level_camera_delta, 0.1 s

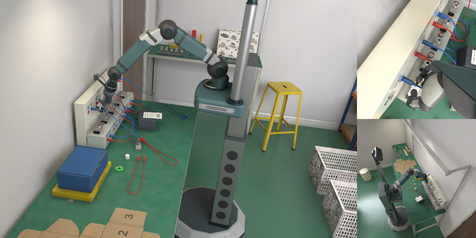R -371 840 1596, -42 69 -59, 11 68 72, 13, tips 17 27 107, 17 67 107, 6 43 74. Base. Camera 1824, 4 47 88, 100 -8 0

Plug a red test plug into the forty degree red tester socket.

R517482506500500500496t500501499i500498499m500501500 B500500500
